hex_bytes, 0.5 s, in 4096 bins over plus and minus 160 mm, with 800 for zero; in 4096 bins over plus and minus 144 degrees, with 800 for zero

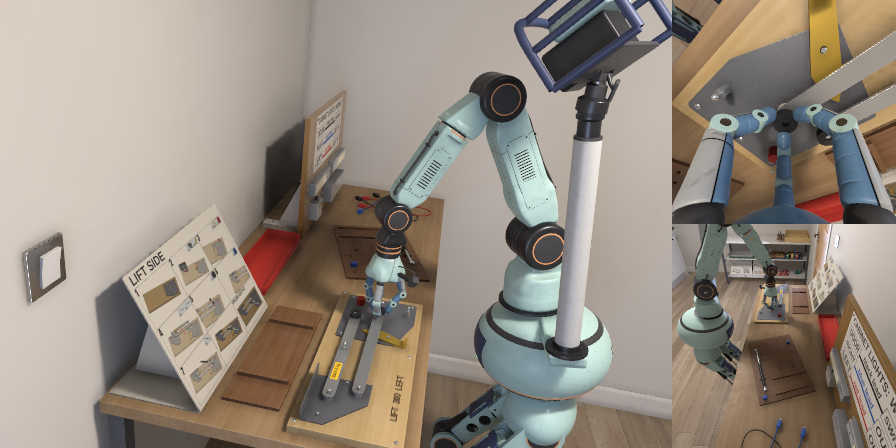R 177 728 1264, 0 100 1, -98 0 -19, 23, tips 0 -19 146, 18 10 146, -17 10 146. Base. Camera 784, 3 38 93, 100 -9 0

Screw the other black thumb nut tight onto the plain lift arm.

8008008007FE7FF5DCF4180084D7CE7A67B37A787A7D87A5800800800
